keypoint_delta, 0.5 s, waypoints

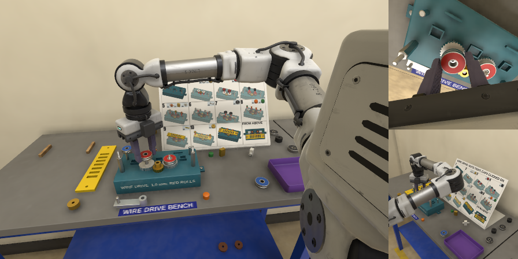R -145 318 446, 0 100 1, 69 -1 73, 38. Base. Camera 412, -1 47 88, 100 1 0

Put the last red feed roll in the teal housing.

R501522499525499528473500473 B500500500
